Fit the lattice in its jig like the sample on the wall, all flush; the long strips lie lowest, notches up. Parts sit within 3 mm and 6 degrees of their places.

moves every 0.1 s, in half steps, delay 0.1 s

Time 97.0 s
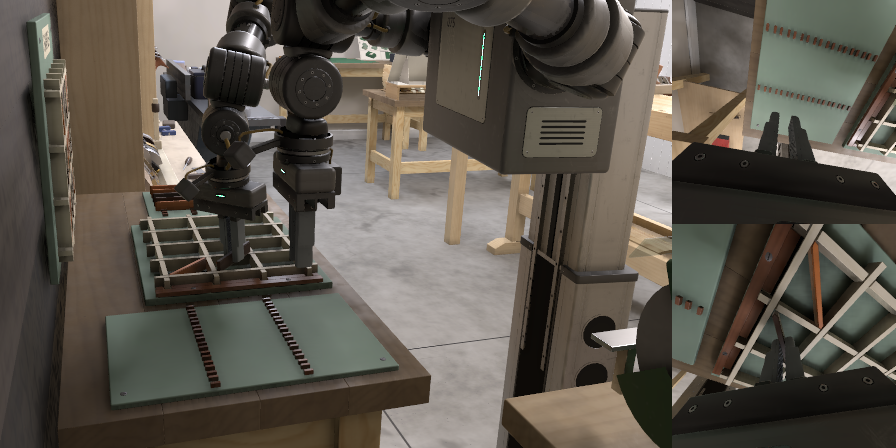C517 R460598518504600508411500545006e465501567 L489574454500600500468500595015e519483406

R500522500487500506500
R501520502487500506500
R501514502
hold
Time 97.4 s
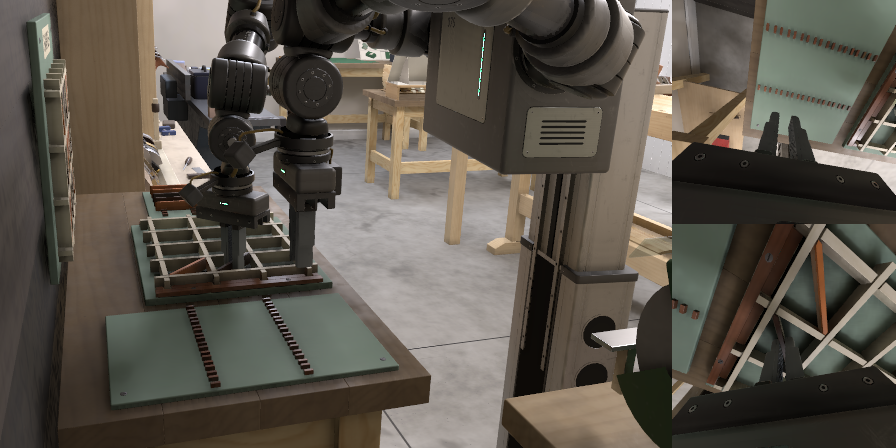C517 R460603518500600501411500545006e463504571 L489574454500600500468500595015e519483406

hold
hold
hold
R502502499498500501512
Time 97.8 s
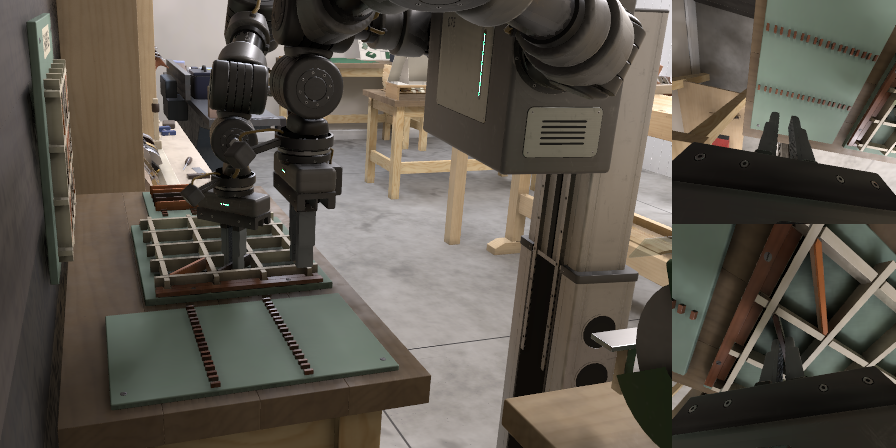C517 R460603518500600500411500545006e462504572 L489574454500600500468500595015e519483406

hold
hold
hold
R499488502
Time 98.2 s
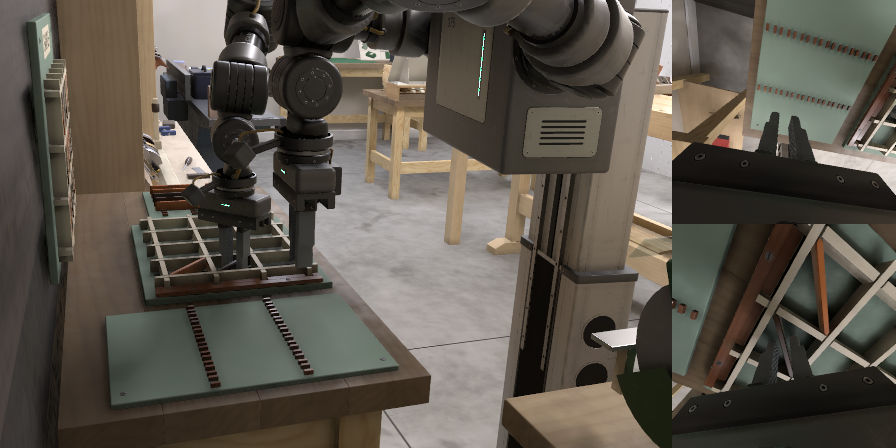C517 R460603518500600499411500545018e462505572 L489574454500600500468500595015e519483406

R499464502
R490452522500504500500e496456522
R476456553500512500500e488460552
R462472582501520498500
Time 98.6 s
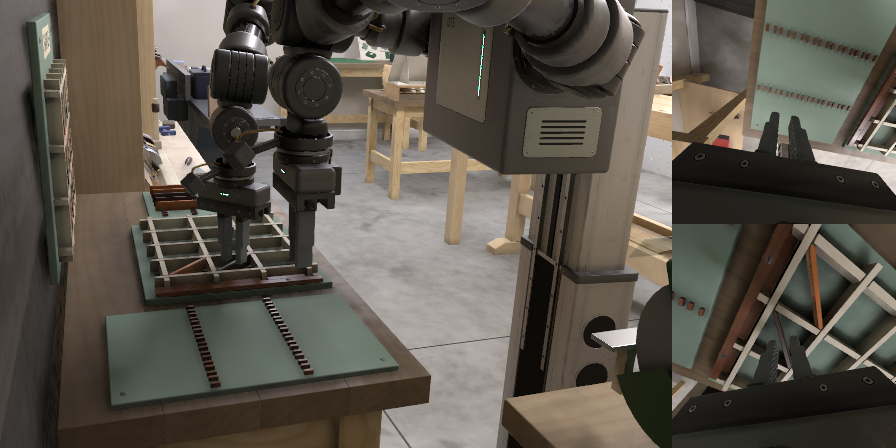C517 R459598520499600499411500545018e462500574 L489574454500600500468500595015e519483406

R452488598499524498500
R450498603500526500500
R452500604500528500500
R453500602502528499500
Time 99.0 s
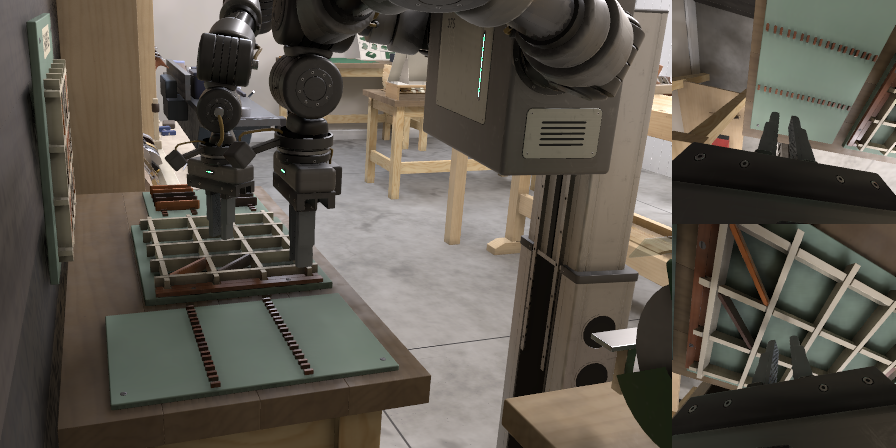C517 R451594537500600499419500559018e458497592 L489574455500600500468500595015e519483406

R453500602502526499500
R453500602500526500500
R453500602500526500500
R452500604500528500500e510496581
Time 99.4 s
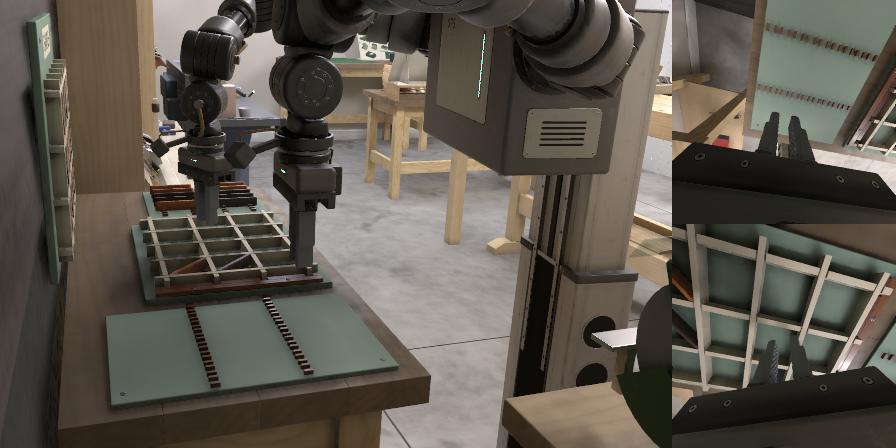C517 R442594558500600500431500572018e458497610 L489574454500600500468500595015e519483406

R451500602500526500500e513492569
R453500602500526500500e514496569
R453500602502526499500
R451498602502528499500
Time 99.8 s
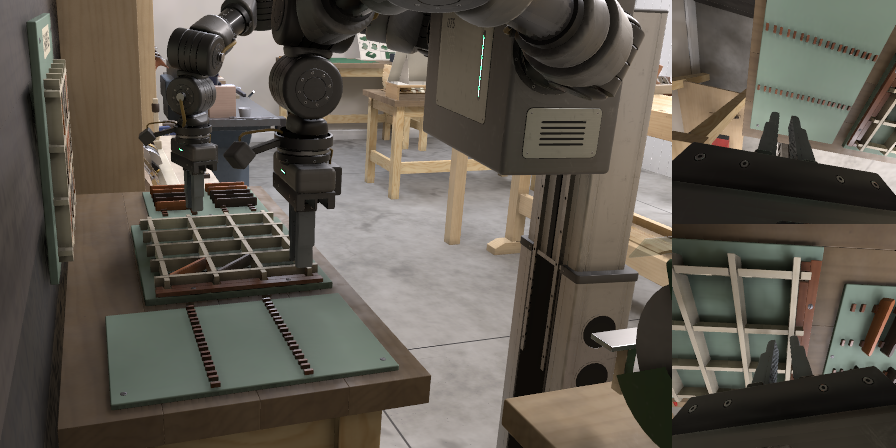C517 R432595578500600499446501584018e460497625 L489574454500600500468500595015e519483406

R452500604500528500500
R454502597501524502500
R461506585501520502500
R469512564501514502500
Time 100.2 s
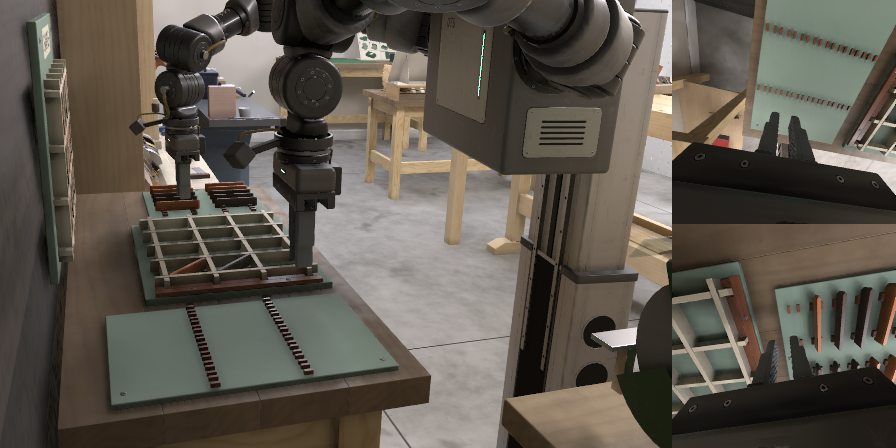C517 R423594599500600499462501592018e463498636 L489574454500600500468500595015e519483406

R481520541500508500500
R490520522
hold
R499502502
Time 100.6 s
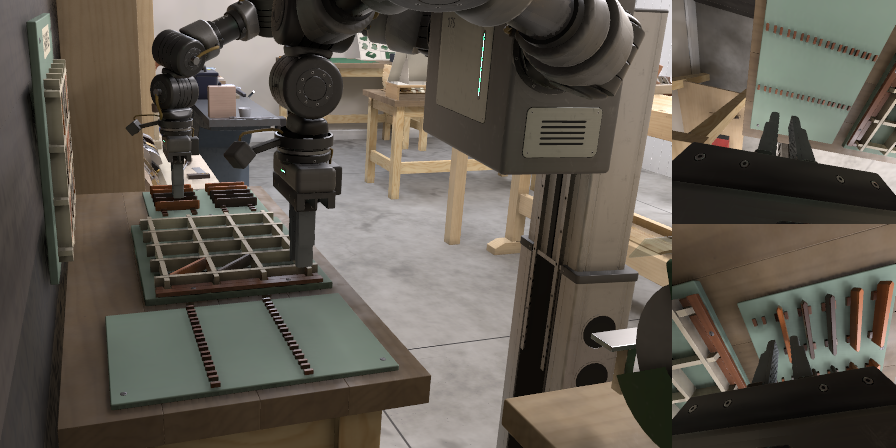C517 R418598608500600499468501595018e464501639 L489574454500600500468500595015e519483406

hold
hold
R500518500
R500534500
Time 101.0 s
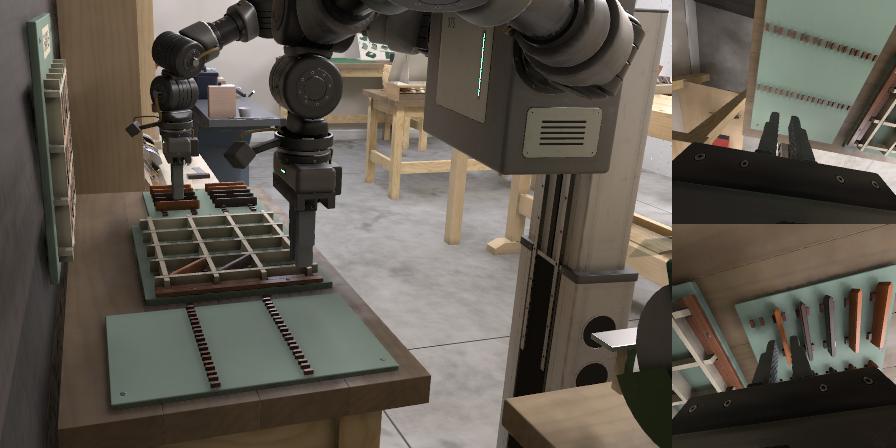C517 R418598609500600500468501595018e464501639 L489574454500600500468500595015e519483406

R500534500
R500518500
R500506500
hold
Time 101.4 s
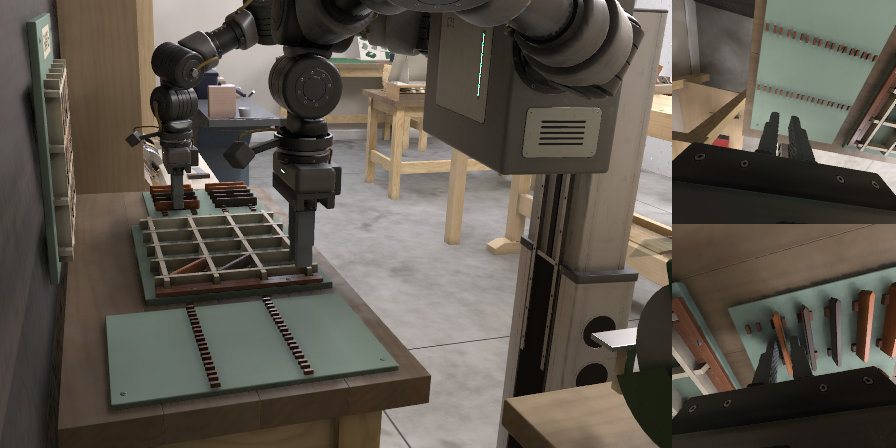C517 R418604609500600500468500595018e464504638 L489574454500600500468500595015e519483406

hold
R502500499500500500482
hold
R500500500
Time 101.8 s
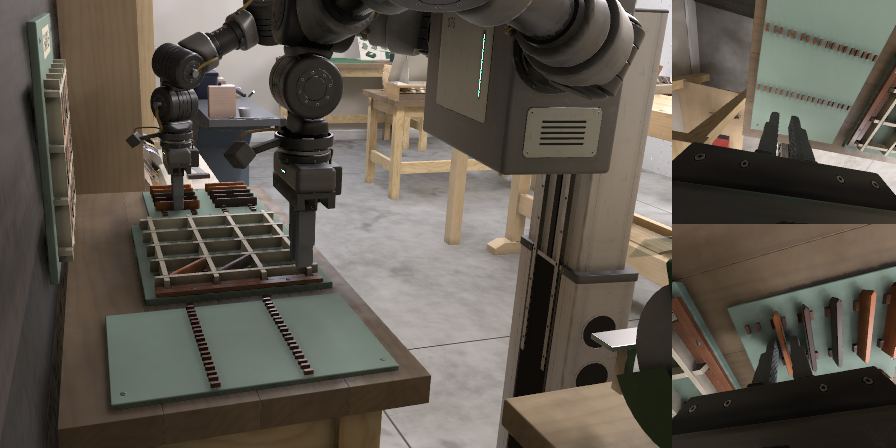C517 R418604608500600500468500595012e464505638 L489574454500600500468500595015e519483406

hold
R500496500
R500474500
R505450494
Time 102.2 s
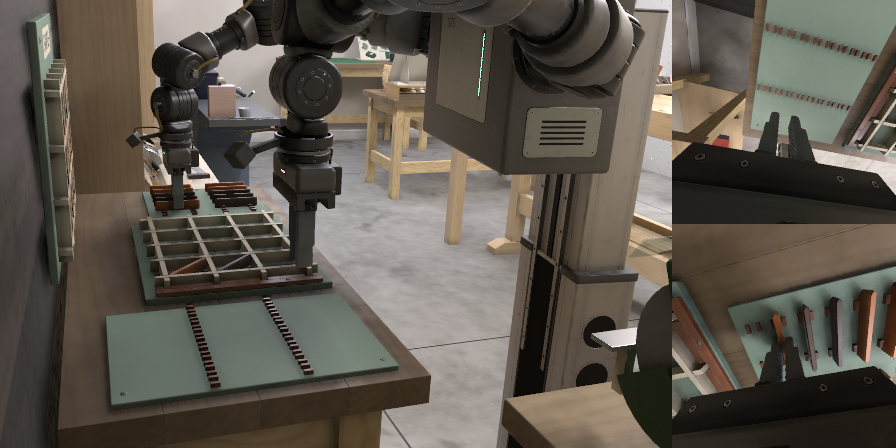C517 R418603608500600500468500595006e464505638 L489574454500600500468500595015e519483406

R522444470502508499500
R545454441501514498500e499468490
R559472418501520498500e494482481
R564488408499524496500e491496476
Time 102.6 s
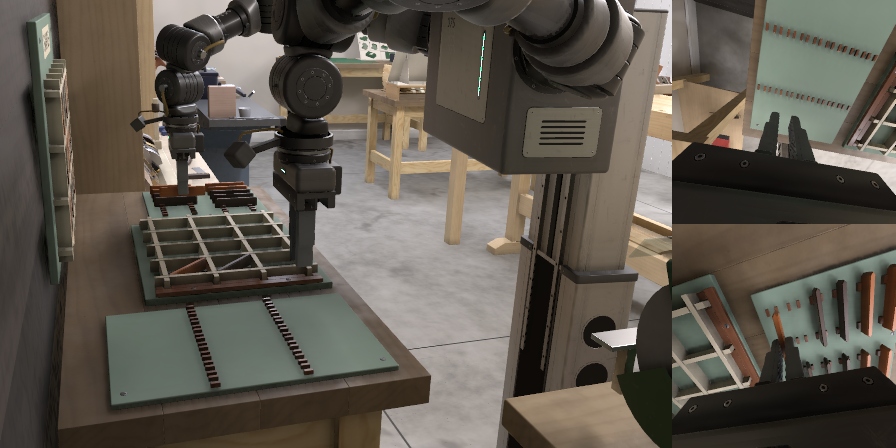C517 R424594601500600500474500597006e464499638 L489574455500600500468500595015e519483406

R567498405499528496500e488504466
R569502404498528494500e486508460
R570502406499528496500e485510450
R571500403499528496500e484510448
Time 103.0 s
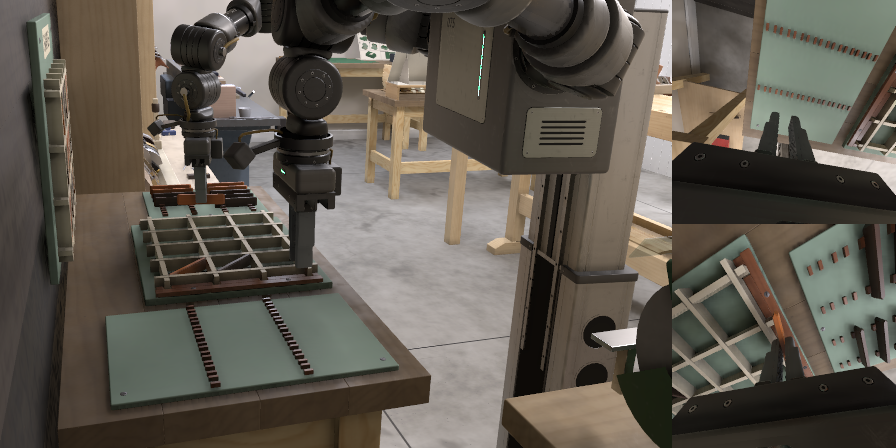C517 R437593582503600499493501600006e462498632 L489574454500600500468500595015e519483406

R571500403499528496500e485512442
R569500404499526496500e486510433
R567500405499526496500e488498424
R567500405499528496500e490490419
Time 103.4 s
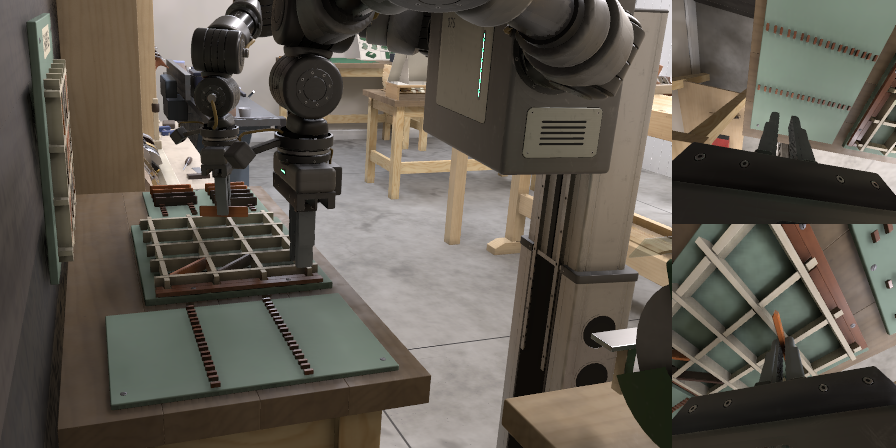C517 R451593563505600498511501599006e459500621 L489574454500600500468500595015e519483406

R569498404499528496500e494494412
R570500406501528496500
R569498404499528496500
R567500405499526496500
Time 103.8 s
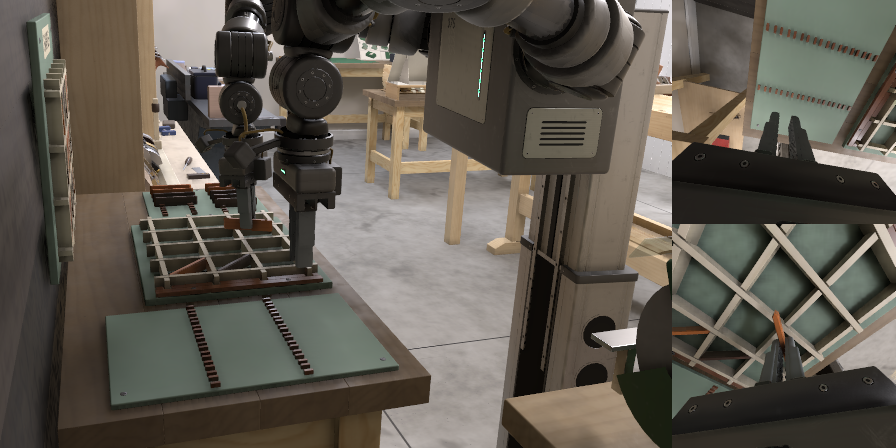C517 R464593544507600497530500595006e457500604 L489574454500600500468500595015e519483406

R561502413499522496500
R553506426499518496500
R538510447499512498500
R525516465
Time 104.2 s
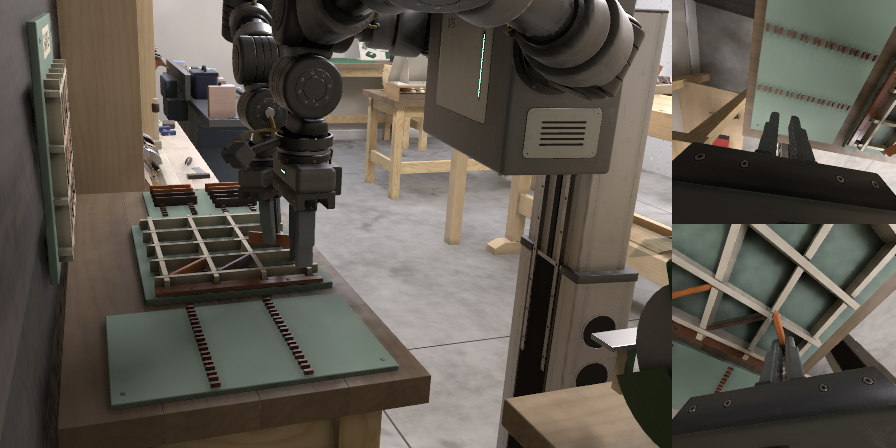C517 R476594527509600496544500590006e458503587 L489574454500600500468500595015e519483406

R514512483
hold
hold
hold
R498506501498500501500
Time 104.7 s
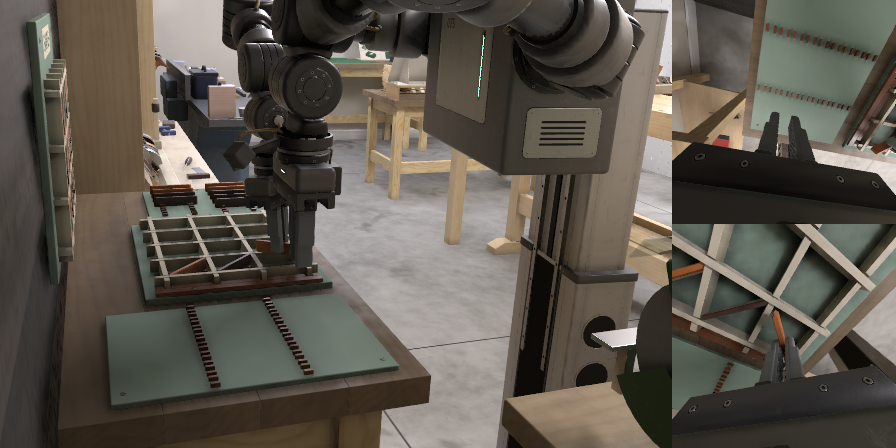C517 R478596524509600496545500590006e459506582 L489574454500600500468500595015e519483406

R498514501
R499516502
R499514502
R499516502504500505500
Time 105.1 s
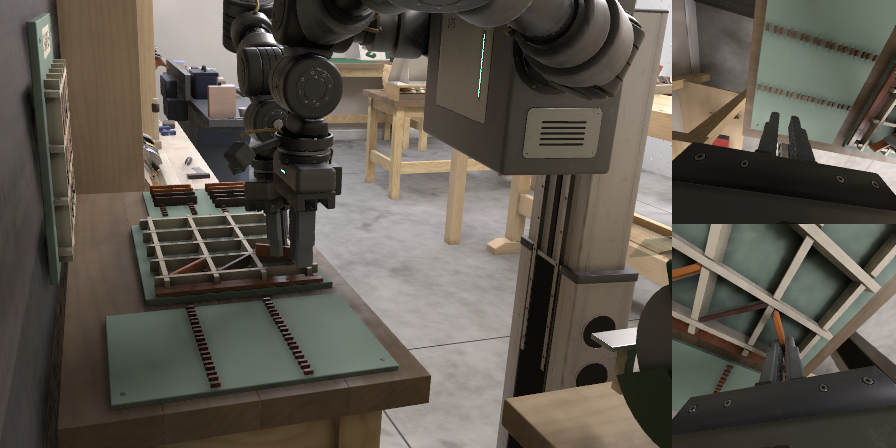C517 R478598524508600495545501589006e459507583 L489574454500600500468500595015e519483406

R500520500505500509500
R500522500506500513500
R500520500505500511500
R500512500504500507500
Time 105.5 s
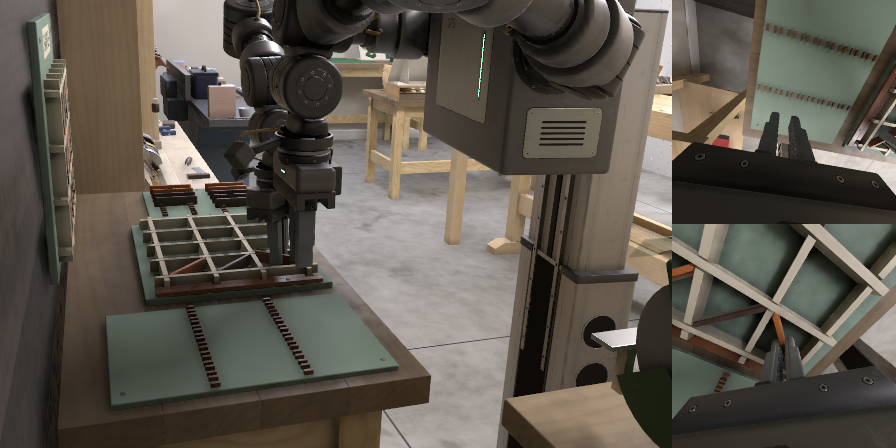C517 R478601524503600498545501589006e460509580 L489574454500600500468500595015e519483406

R500506500501500504500e503494489
hold
hold
hold
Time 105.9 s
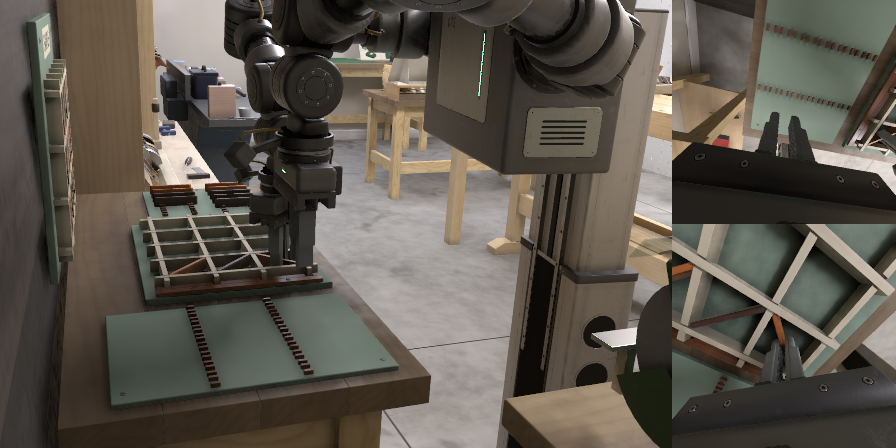C517 R478603524500600499545501590006e461509577 L490574454500600500468500595015e519483406

R501502502500500500512
hold
hold
hold
hold
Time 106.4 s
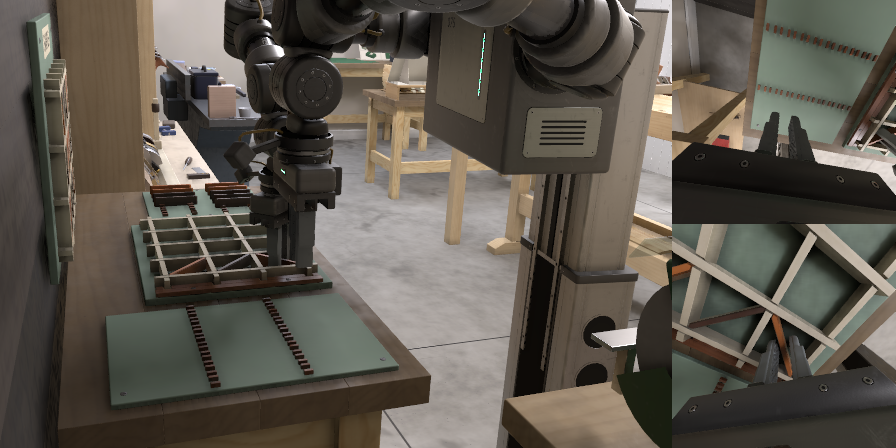C517 R478603524500600499545501590018e461509577 L489574454500600500468500595015e519483406

hold
R500486500
R499464502
R492452521500496500500e497440518
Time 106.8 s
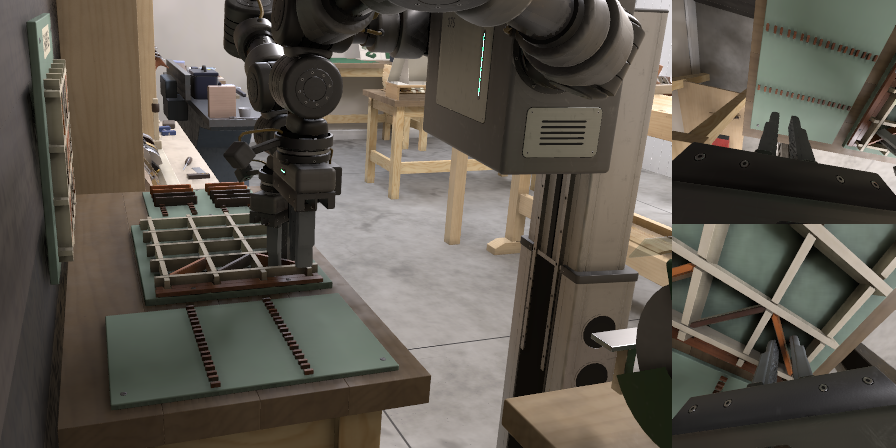C517 R478601524500600499545501590018e461508577 L489574454500600500468500595015e519483406

R483458555500488500500e493438546
R473474585500480500500e486454584
R469490603499476498500
R464496609502474499500
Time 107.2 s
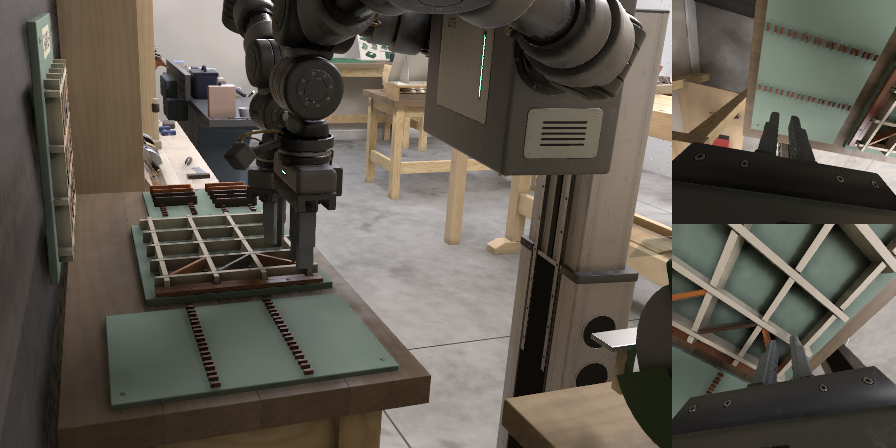C517 R474594536500600499536501593018e459498586 L490574454500600500468500595015e519483406

R466500608502474499500
R465500607500474500500
R467500606500474500500
R467500606500472500500
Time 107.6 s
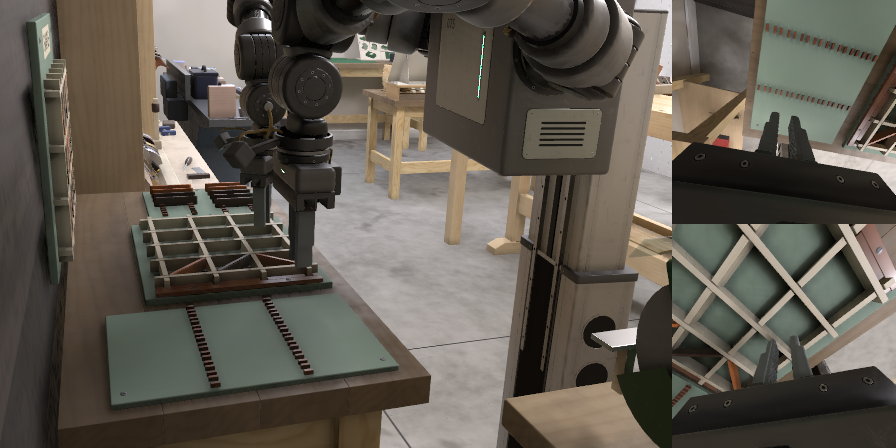C517 R467594557500600499519501598018e458497608 L489574454500600500468500595015e519483406

R466500610502472499500
R466500608502474499500
R465500607501474502500
R465500607501472502500
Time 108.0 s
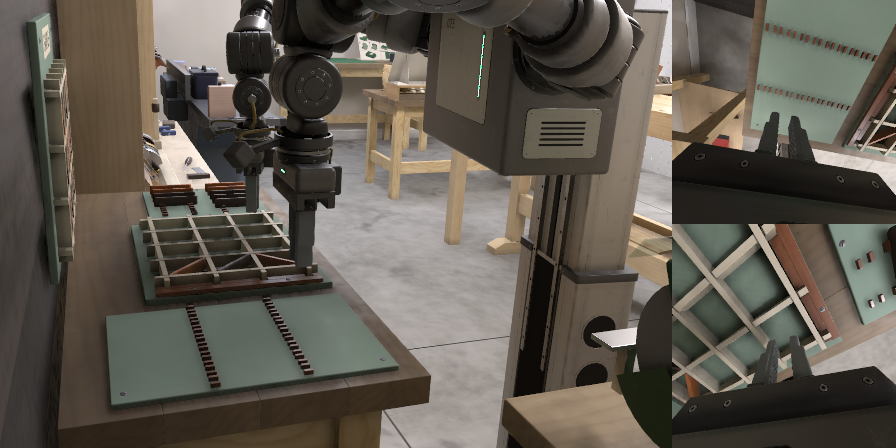C517 R460594579501600500500500600018e462496630 L489574455500600500468500595015e519483406

R465500607500472500500
R466500608502474499500
R465498607500474500500e543494575
R467502600501474502500
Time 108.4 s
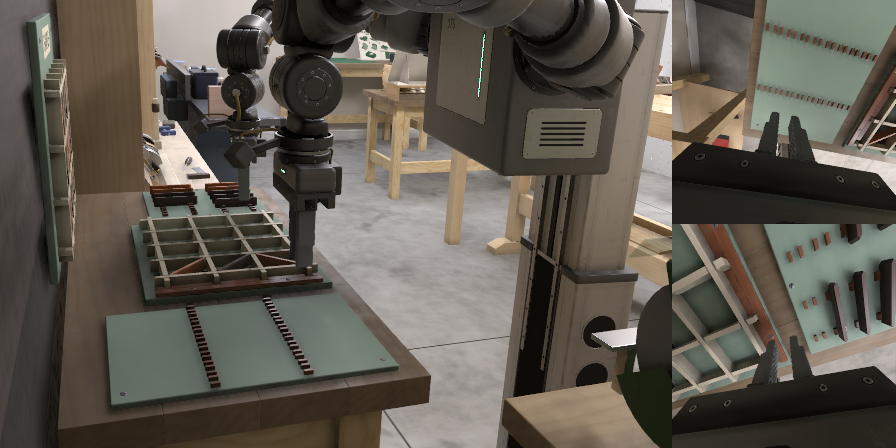C517 R454594600500600500482500598018e470497649 L489574454500600500468500595015e519483406

R470506588501478502500
R479514569502486499500
R486520544500492500500
R492520523
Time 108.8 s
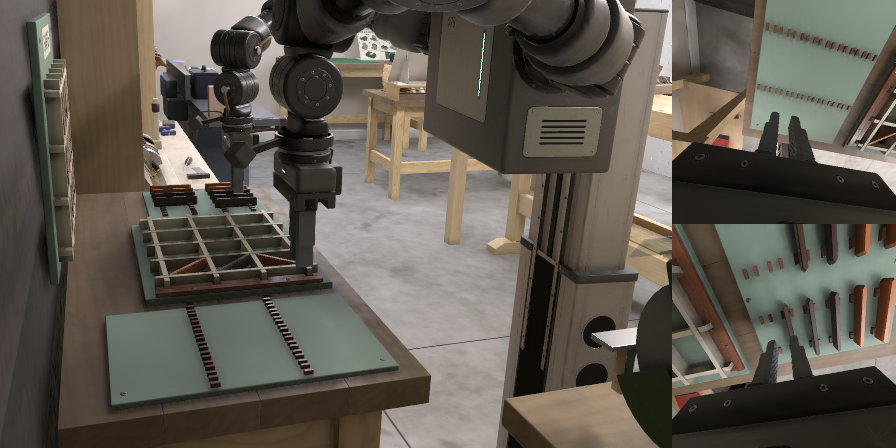C517 R448596617501600500469501595018e477497661 L489574455500600500468500595015e519483406

hold
hold
hold
hold
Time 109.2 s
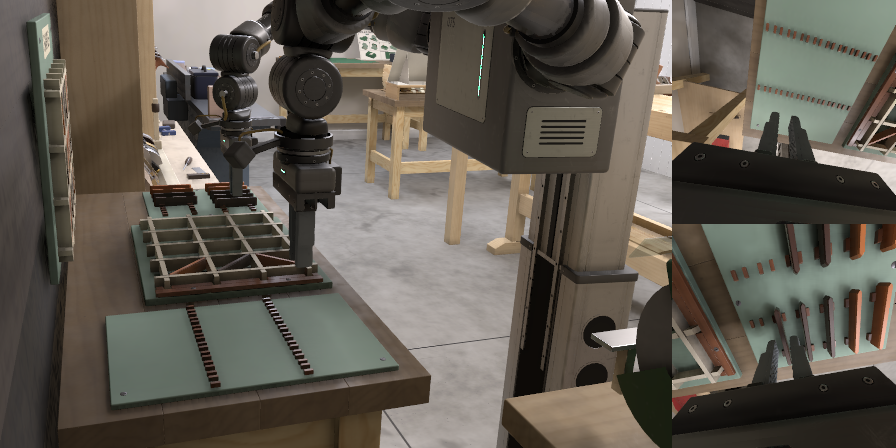C517 R448598618500600499468501595018e478498662 L489574454500600500468500595015e519483406

hold
R500518500502500499500
R500534500
R500534500
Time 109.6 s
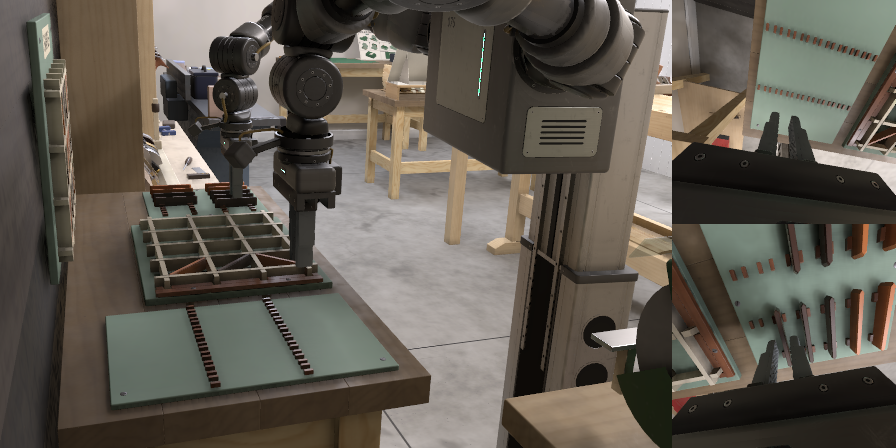C517 R448600618500600500468500595018e478499662 L489574454500600500468500595015e519483406

R500520500
hold
hold
hold
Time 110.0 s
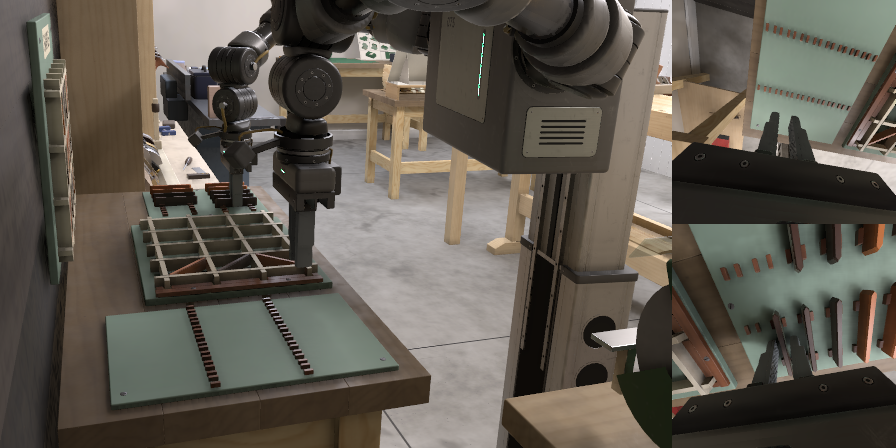C517 R448604618500600500468500595018e477502661 L489574454500600500468500595015e519483406

R500500500500500500482
hold
hold
hold
hold
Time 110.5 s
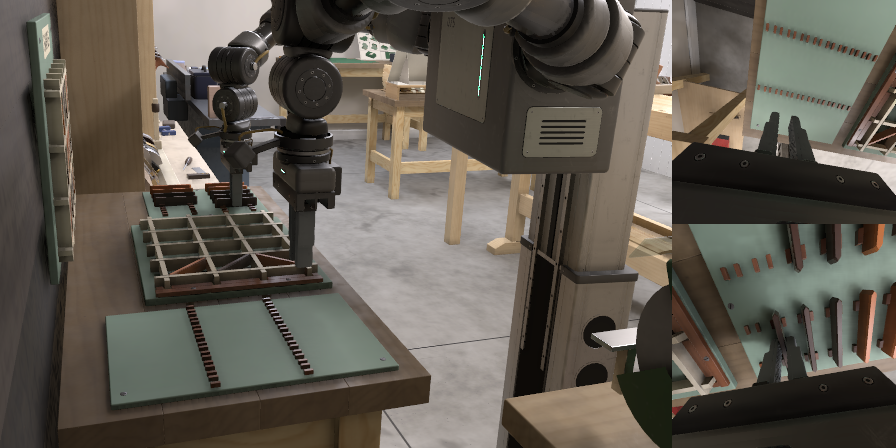C517 R448604618500600500468500595006e477502661 L489574454500600500468500595015e519483406

hold
R499486498
R499462498
R497446482500506500500
R495446449499514498500
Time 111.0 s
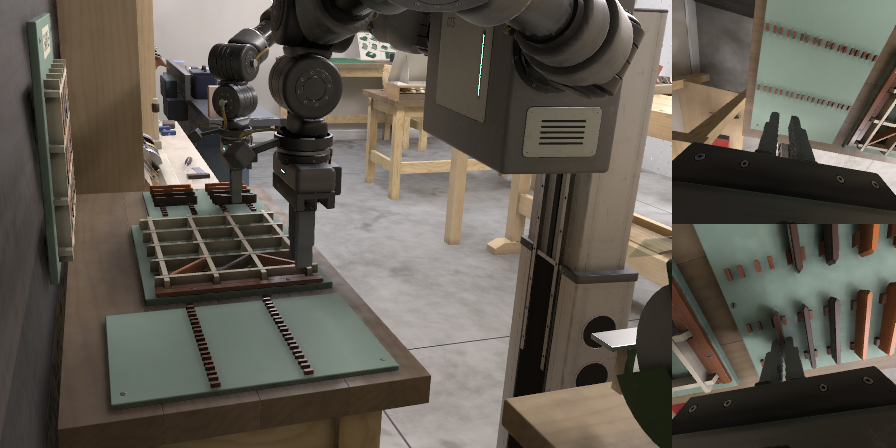C517 R448601618500600500468500595006e477500661 L489574454500600500468500595015e519483406

R492462417501520498500
R487480395501526496500
R484496386501530496500
R484500386499530496500
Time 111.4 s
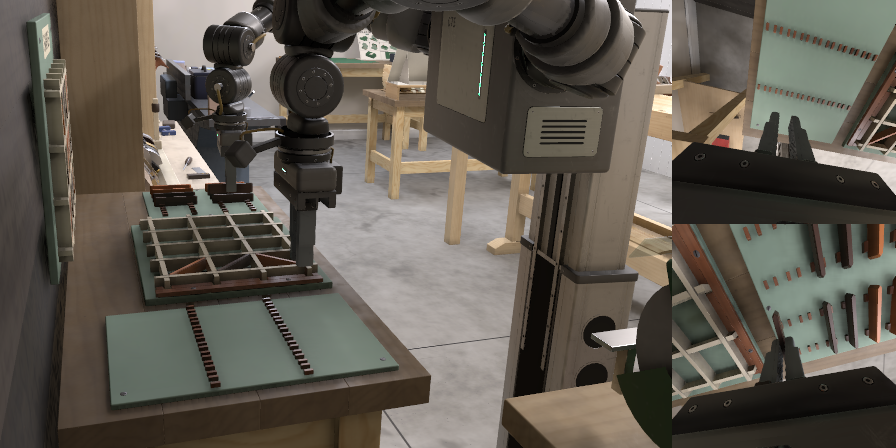C517 R446593604502600500481500598006e471496652 L490574455500600500468500595015e519483406

R486500385499530496500
R489500386497530497500
R489500386499530496500e469504399
R486500385499530498500
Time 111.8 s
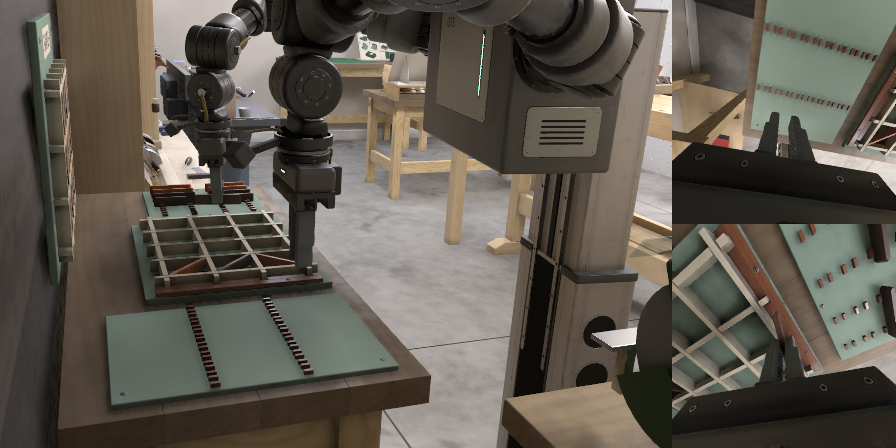C517 R443593582505600499502501600006e462498633 L489574454500600500468500595015e519483406

R484498384499530498500
R486498385499532496500
R487500389499532496500
R487500389499530496500
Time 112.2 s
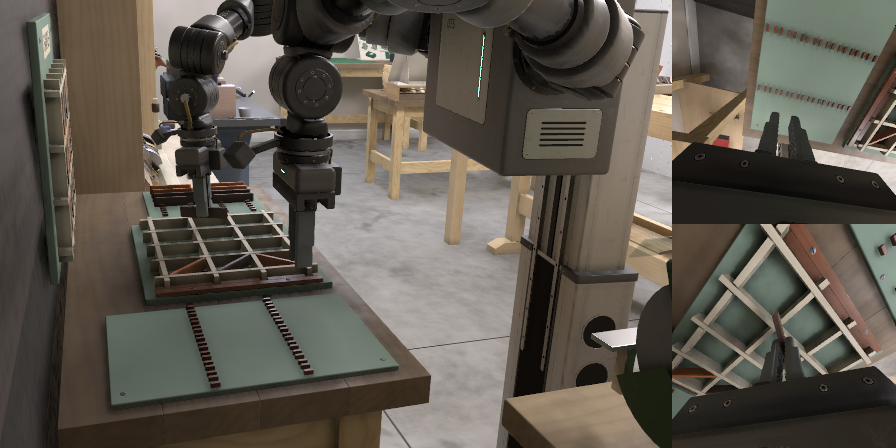C517 R440593559507600498523501597006e458500612 L489574454500600500468500595015e519483406

R487502393499528498500
R489504401499524498500
R491508423500516500500
R493514448498508501500
